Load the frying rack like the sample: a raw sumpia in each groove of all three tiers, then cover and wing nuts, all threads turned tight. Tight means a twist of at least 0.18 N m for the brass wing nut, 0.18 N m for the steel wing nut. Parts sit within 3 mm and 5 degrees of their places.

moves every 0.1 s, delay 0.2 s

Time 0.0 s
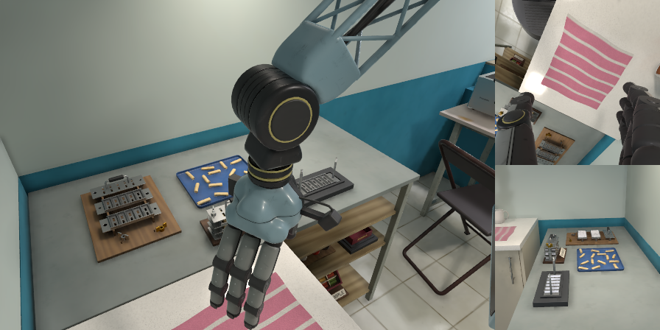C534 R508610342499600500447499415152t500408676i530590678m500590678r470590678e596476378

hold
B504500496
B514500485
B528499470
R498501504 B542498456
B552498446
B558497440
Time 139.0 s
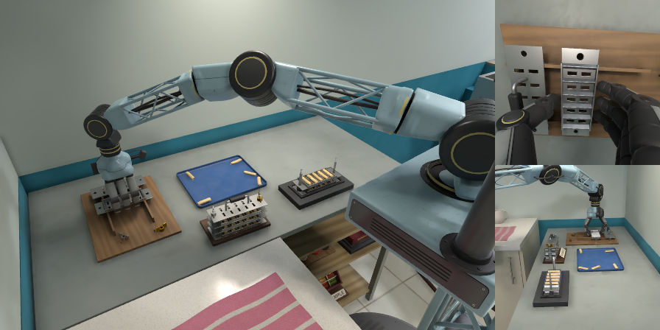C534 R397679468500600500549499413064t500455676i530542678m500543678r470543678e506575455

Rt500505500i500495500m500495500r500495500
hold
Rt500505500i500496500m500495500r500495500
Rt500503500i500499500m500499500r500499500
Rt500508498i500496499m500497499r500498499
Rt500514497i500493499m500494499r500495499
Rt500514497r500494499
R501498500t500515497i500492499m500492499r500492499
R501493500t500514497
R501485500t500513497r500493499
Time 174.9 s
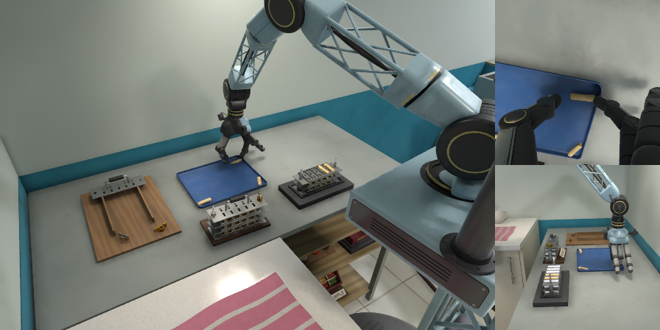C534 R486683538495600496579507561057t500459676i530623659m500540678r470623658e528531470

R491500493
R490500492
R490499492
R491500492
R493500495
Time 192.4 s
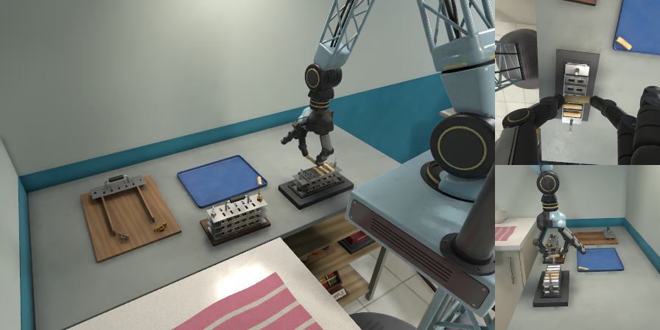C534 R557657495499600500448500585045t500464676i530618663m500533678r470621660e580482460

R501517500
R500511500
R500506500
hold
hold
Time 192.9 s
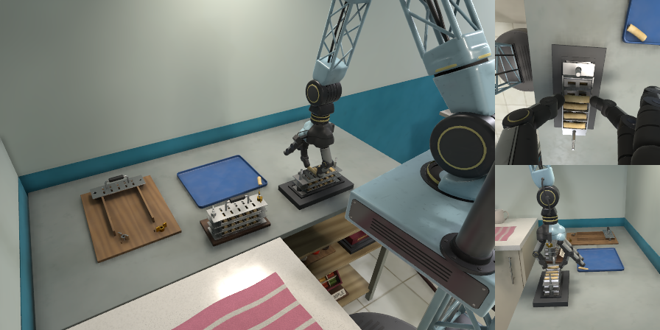C534 R557667496500600500449500586045t500464676i530618663m500533678r470621660e575487467

hold
hold
hold
R500499499
R500499498500499500500
hold
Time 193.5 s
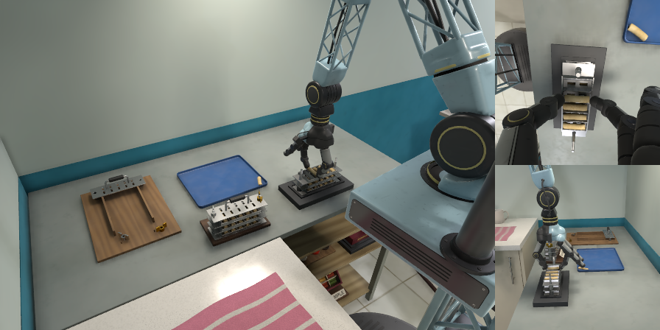C534 R558667495500600500449500586045t500464676i530618663m500533678r470621660e575487467

hold
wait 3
Rt500501500i500502499m500499500
Rt500501500i500501500m500499500
Rt500499500m500501500
Rm500501500
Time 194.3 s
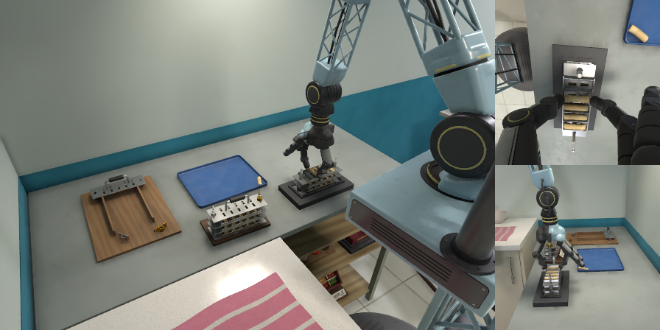C534 R558667495500600500448500586046t500464676i530619662m500533678r470621660e575487466

Rt500498500i500499501m500502500
Rt500498500m500502500
Rt500495500m500505500
Ri500504497r500502498
Ri500505495r500503497
Ri500506495
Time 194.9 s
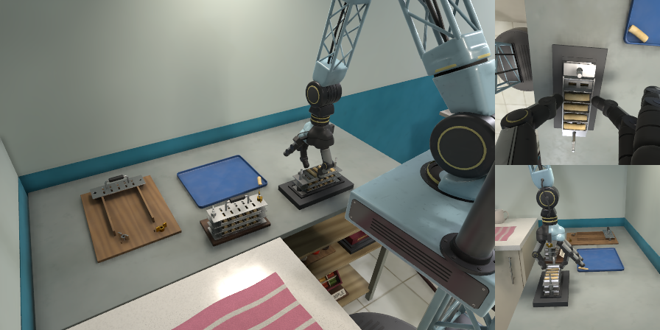C534 R558667495500600500448500586054t500460676i530618663m500538678r470621660e575487466

R501497500r500504496
R501492500r500505496
R499484500i500504497
R498475501500499500500
R495470501500497500500r500501499
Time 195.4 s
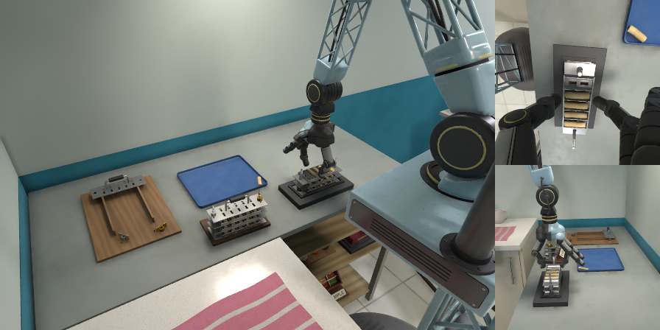C534 R558663495500600500448500586057t500459676i530623658m500539678r470623658e577485464

R490471502500494501500
R483478503500490501500
R477487505500486501500
R469497506500482501500
R463506507500479502500
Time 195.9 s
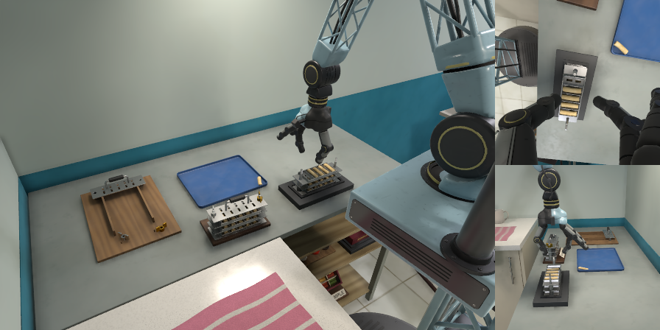C534 R549650497498600501434498575057t500459676i530625657m500539678r470625657e582478455

R459512507500476503500
R457513508500475503500
R456513508501474503500
R456514508502474503500
R457515508502475503500
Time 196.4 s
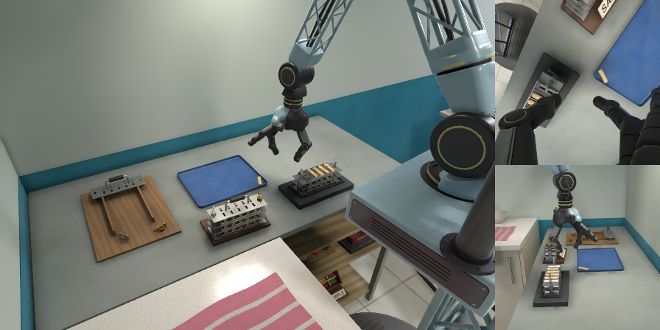C534 R529655500495600499409496542057t500459676i530625657m500539678r470625657e575486464

R460515508502476504500
R465518506501479503500
R472523505501484503500
R480526504501489502500
R489526503501493502500
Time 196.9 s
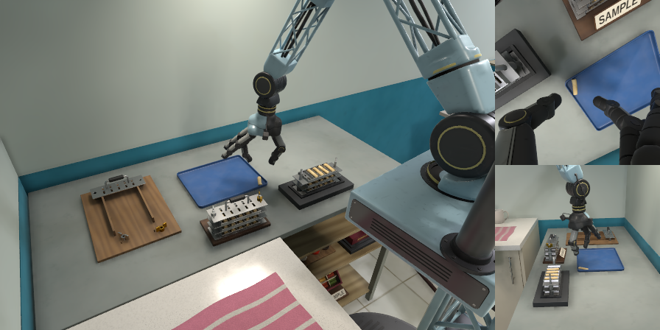C534 R508665504491600499400491502057t500459676i530625657m500539678r470625657e567498475

R495523501501496501500
R498519500
R499514499
R500509500
R501505500
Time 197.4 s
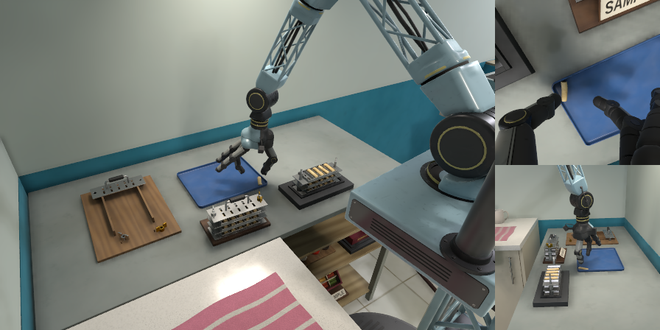C534 R505676504490600499401490494057t500459676i530625657m500539678r470625657e561506480

hold
hold
hold
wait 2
R500501501500500502500
R500502501500500503500
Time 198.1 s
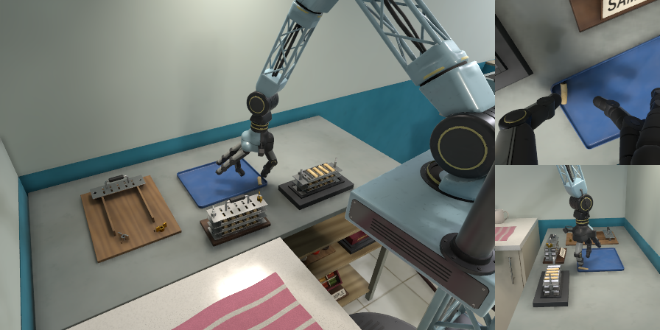C534 R505678504490599500401490495057t500459676i530625657m500539678r470625657e560507480

R501503502500500505500
R501503502499499507500
R502505502499499506500
R502506502500500504500
R500506500500500502500
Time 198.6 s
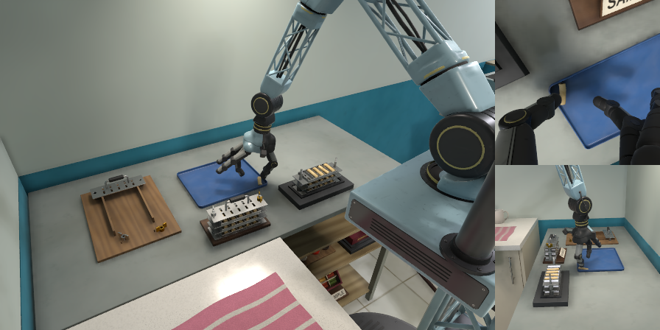C534 R505679505482598499402482494057t500459676i530625657m500539678r470625657e566509486

R499504499
R497502500
R493501500
R491500499
R490500499
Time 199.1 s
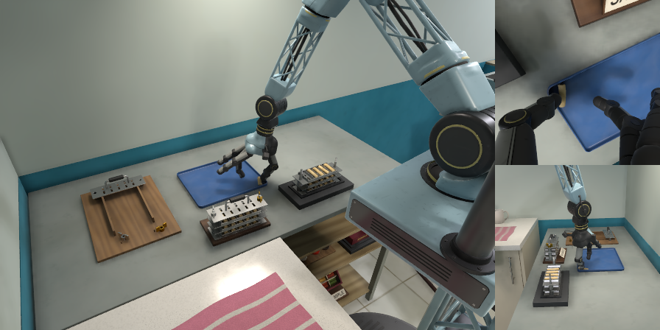C534 R504681506479598499402479494057t500459676i530625657m500539678r470625657e566511488

R490500500
R489500500
R489500499
R490500499
R490500500
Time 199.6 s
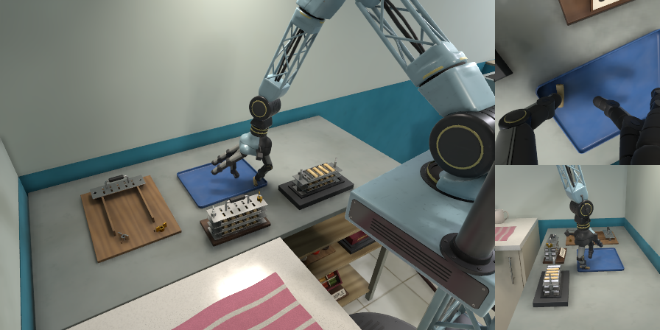C534 R499681505479598499402479494057t500459676i530625657m500539678r470625657e562512487

R490500500
R490500499
R490500499
R490500499
R490500500
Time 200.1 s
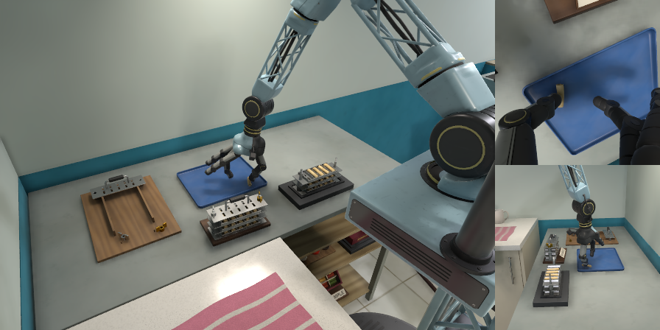C534 R493681505480598499402479494057t500459676i530625657m500539678r470625657e559513486

R492500500
R495499499
R499497500
R502494500
R503492500
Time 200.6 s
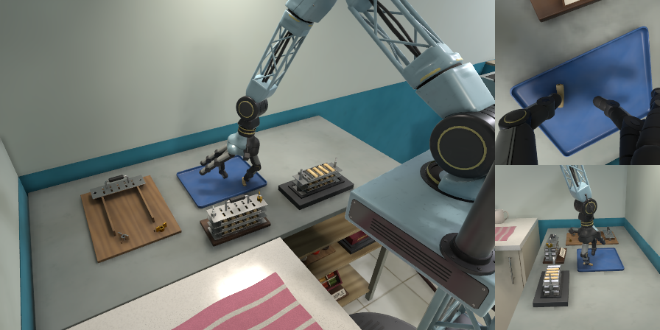C534 R489681504480598499402480494057t500459676i530625657m500539678r470625657e558514485

R503492500
R503495500
R502497500
hold
R500499500
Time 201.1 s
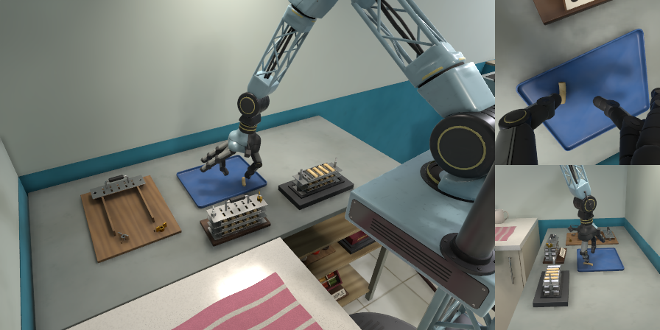C534 R491678505479598499402479494057t500459676i530625657m500539678r470625657e560511484

hold
hold
R500499500500503500500
R501498500499506499500
R502498500498511498500
R502498501497517498500
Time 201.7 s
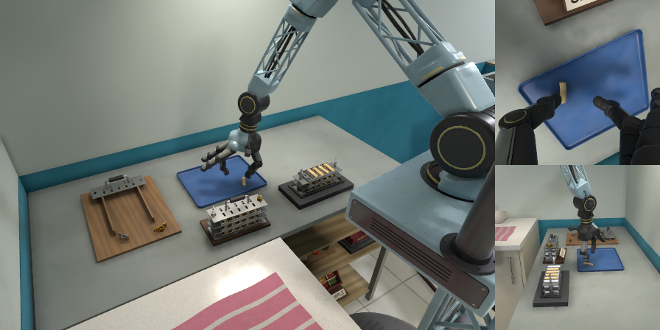C534 R491678505479598499402479497057t500459676i530625657m500539678r470625657e559510483

R503499500496523497500
R504499500496527496500
R504500500496532495500
R504500501496535495500
R504499501496536495500
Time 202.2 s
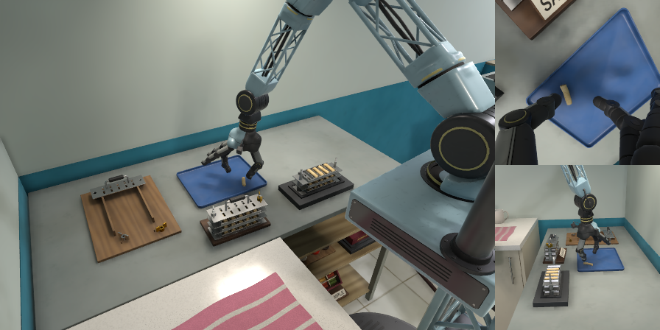C534 R493677505484599499408486536057t500459676i530625657m500539678r470625657e553509476

R504499501497536495500
R504499501498535495500
R504499500499532495500
R504500501499528496500
R503501500499524496500
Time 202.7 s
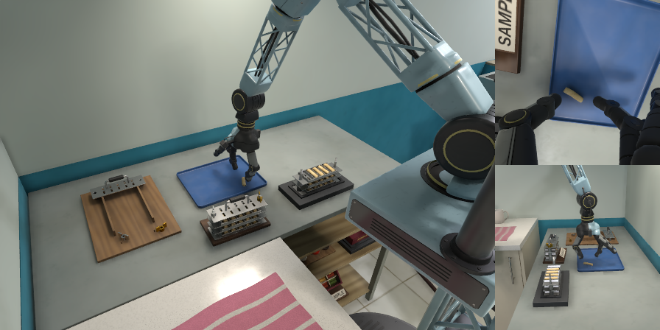C534 R495677505493600500450497587057t500459676i530625657m500539678r470625657e542509465

R503502501500520497500
R502502500501516497500
R502503500501512498500
R501505500500508499500
R501506501500505499500
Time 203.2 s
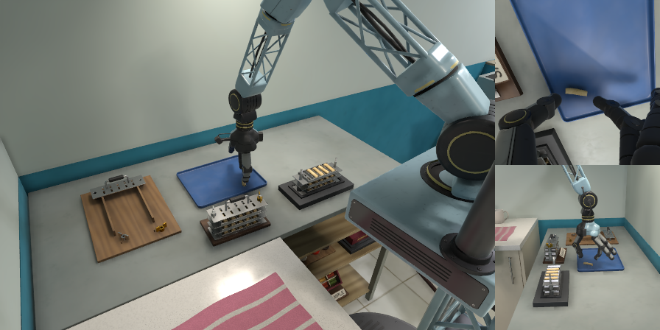C534 R496678505499600500487500599057t500459676i530625657m500539678r470625657e536511458

R501505500
R500502499
hold
hold
hold
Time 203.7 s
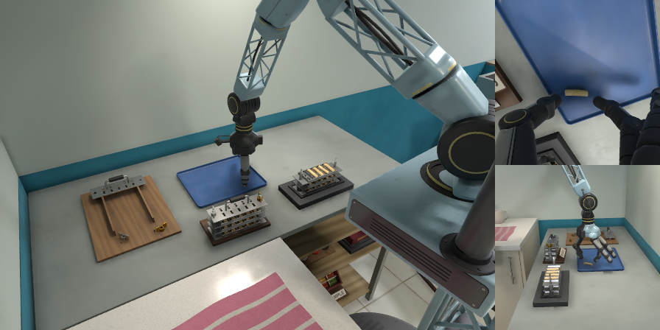C534 R497680505500600500494500600057t500459676i530625657m500539678r470625657e534512458

hold
R500504500
R499509499
R499512499
R500512500
R500508500
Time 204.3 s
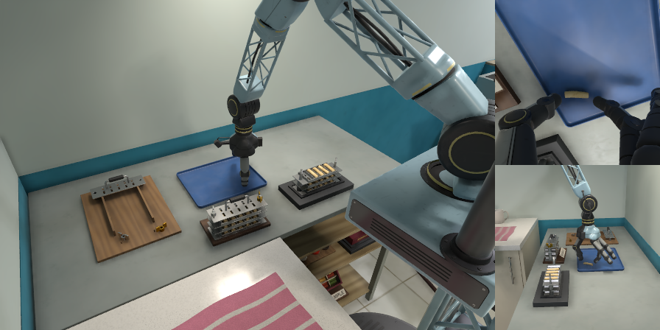C534 R496683505500600500494500600057t500459676i530625657m500539678r470625657e533515459

R500505500
hold
hold
hold
hold
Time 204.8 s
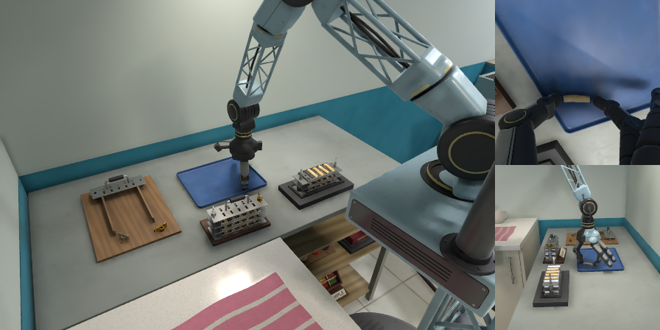C534 R496686505500600500494500600057t500459676i530625657m500539678r470625657e532516460

hold
Rt500504500m500497500
Rt500505500m500495500
Rt500505500
Rt500505500m500495500
R500501500t500502500m500499500
Ri500498502m500498500r500498502
R500498500t500502499i500496503m500497499r500497503
R500493500i500495504
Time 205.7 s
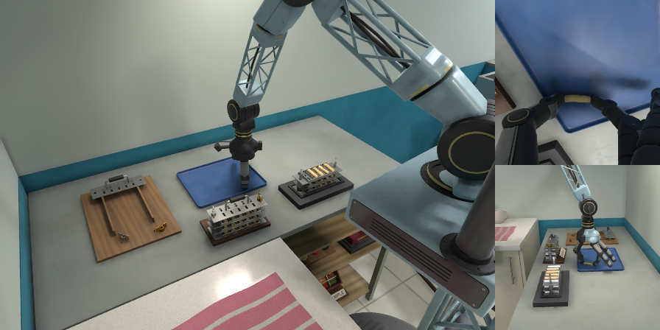C534 R496686505500600500494500600048t500463676i530624657m500535678r470624657e532516460

R502484500500499500500
R506476499500498500500i500498502m500498500e509482490
R515470497500497500500
R525467493500495500500
R537467491500492500500
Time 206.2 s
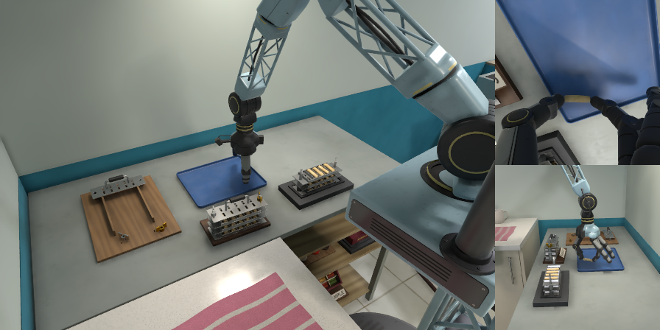C534 R499676504500600500491500600047t500464676i530619661m500534678r470622660e536509456

R547469489499489500500
R552472488499488499500
R554474488499488499500t500501500
R552475487499488499500
R551476488499489499500
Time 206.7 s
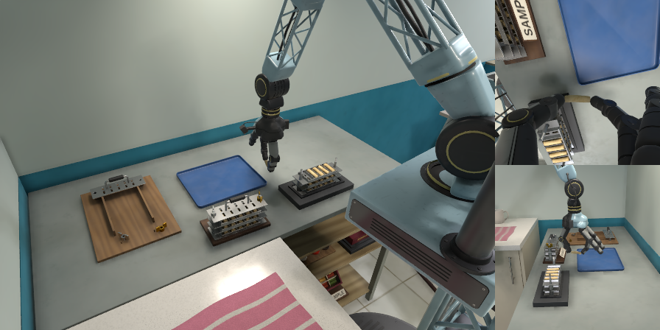C534 R526659498499600501470499595046t500464675i530619662m500534678r470622660e557490453

R547481489499490499500
R540490490499491499500
R532501492499492499500
R524512494499495499500
R517520496500497500500
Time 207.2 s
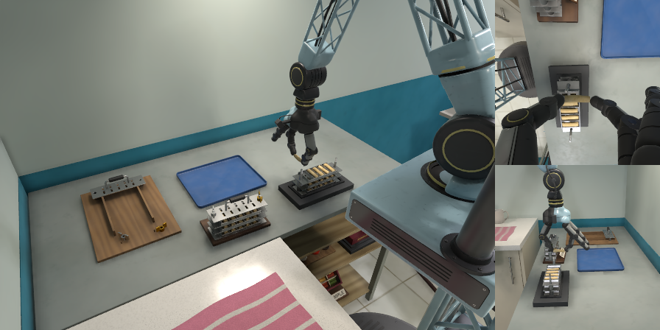C534 R547653493500600500455500589046t500464676i530619662m500534678r470622660e574480451

R510524498500498500500
R505524499
R501520500
R500514500
R501508500
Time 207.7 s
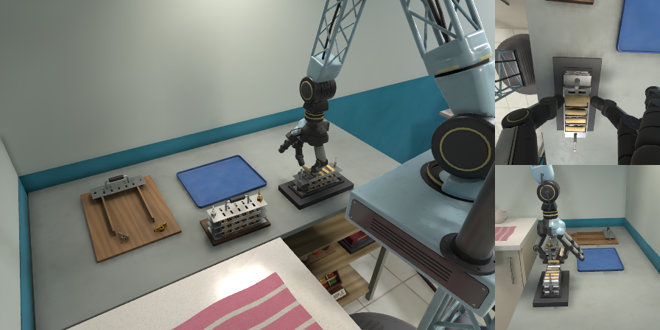C534 R552664492500600500452500588046t500464676i530619662m500534678r470622660e571486461

R501504500
R500502499
hold
R500500500
hold
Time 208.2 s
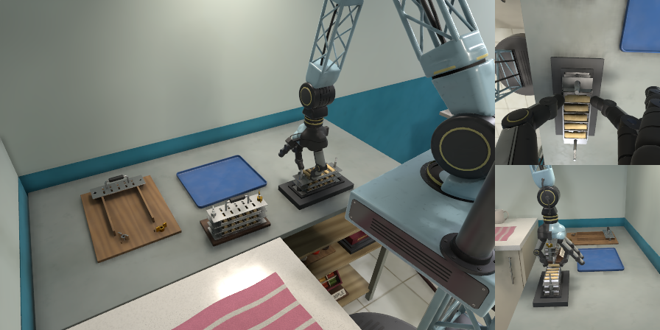C534 R552667492500600500452500588046t500464676i530619662m500534678r470622660e570488463

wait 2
Rm500499500
R500500499t500499500m500500501
Rm500501500
hold
Rt500498500m500501499
Rt500498500m500502500
Rt500496500m500504500
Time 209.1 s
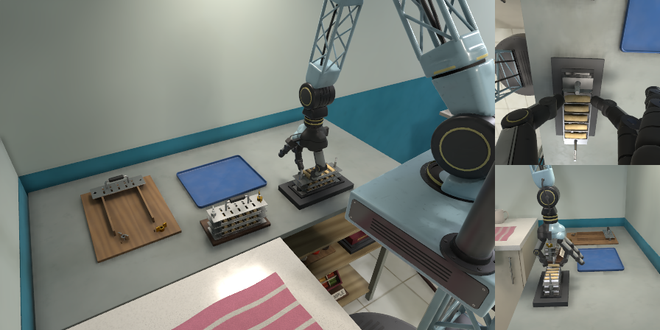C534 R552667492500600500452500588048t500463676i530619662m500535678r470621660e570488463

Ri500502498m500504500r500501499
Rt500497500i500504497r500502498
Ri500505496
Rr500504497
hold
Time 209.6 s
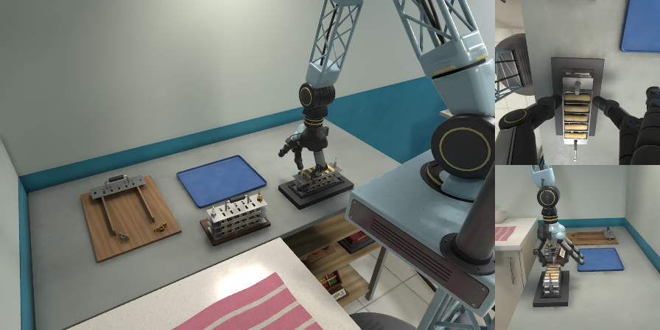C534 R552667492500600500452500588056t500459675i530622659m500539678r470621660e570488463

Ri500501499
hold
hold
R500494500t500503500m500497500
R500486500t500506500m500493500
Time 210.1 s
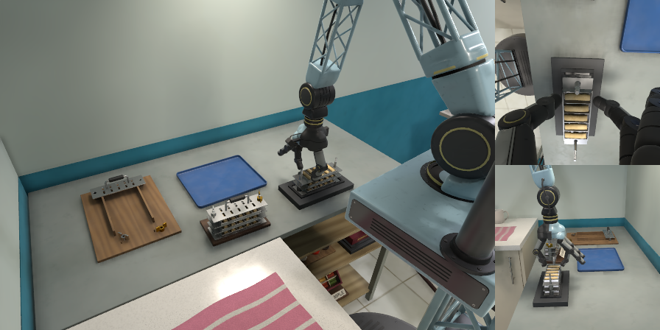C534 R552667492500600500452500588057t500459675i530623658m500539678r470624657e570488463

R498476500t500510500m500490500
R494469500t500511500m500489500
R486468500500499500500t500502500m500496499
R477471499t500508498i500499501m500487496r500495504
R465481499500500501500t500501500i500501498m500498500r500501500
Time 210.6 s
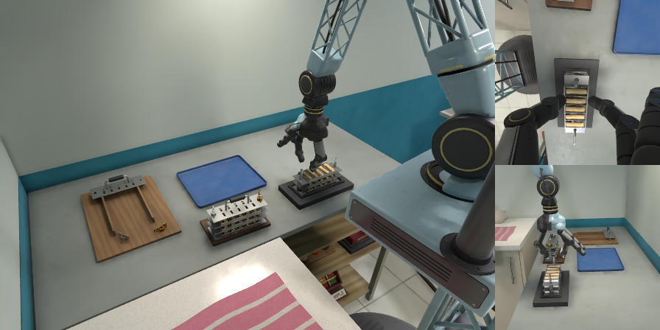C534 R549654492499600500452499587036t500469676i530623658m500528678r470625657e575480452

R455490499t500504500m500499501r500501499
R445499499501500501500t500501500i500502498m500500501
R437504499501499502500t500508498i500501499m500487496r500496504
R434507499t500501501i500505496m500500501r500501500
R434507499501500503500t500502500i500504496m500497500r500499500
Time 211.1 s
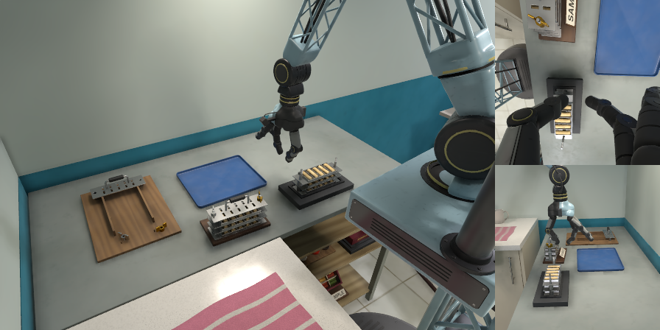C534 R523649491498600501451498587025t500473675i530620661m500521677r470624658e565482446

R434507498t500498501i500505496m500507502r500502498
R434506498501500503500t500499501i500505496r500503497
R434507499501500503500i500504496m500504501r500503497
R434507499501500503500i500501499r500505496
R434506498501499503500i500502498
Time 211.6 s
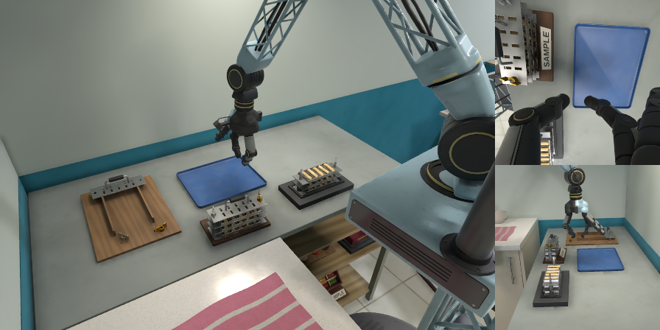C534 R488653490495600502451496587027t500473676i530624658m500524678r470621660e547493445

R434506498501499503500r500504497
R434507499502500503500i500503497r500501499
R434507499502500503500
R434507498501500503500
R434506499501500503500
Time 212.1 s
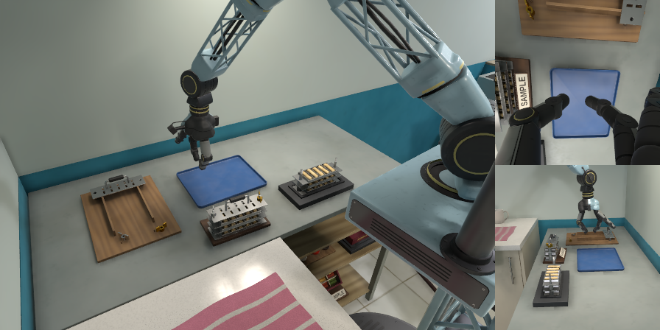C534 R452656489491600504451493587028t500473676i530623659m500524678r470624658e529508442

R434506499501500503500r500502498
R434507499501500503500
R436507499501499503500
R439506500501499504500
R445505499r500503497
